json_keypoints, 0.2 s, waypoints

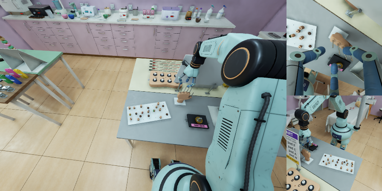R 563 -55 249, -1 0 -100, -2 -100 0, 45, tips 0 -31 147, 26 15 147, -26 15 146. Base. Camera 45 216 763, 59 5 -81, 9 -100 0
{"arm": {"points": [563.8, -55.1, 369.3, 563.5, -22.2, 249.3, 562.3, -87.7, 249.3], "thumb": [0.0, -31.3, 146.9], "index": [26.4, 15.1, 146.5], "middle": [-26.3, 15.5, 146.5]}, "base": [0.0, 0.0, 0.000]}

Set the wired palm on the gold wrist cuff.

{"arm": {"points": [563.9, -55.2, 363.3, 563.2, -22.1, 243.4, 562.6, -87.9, 243.2], "thumb": [0.0, -31.3, 147.0], "index": [26.6, 15.4, 146.6], "middle": [-26.5, 15.7, 146.6]}, "base": [0.3, 0.0, 0.000]}
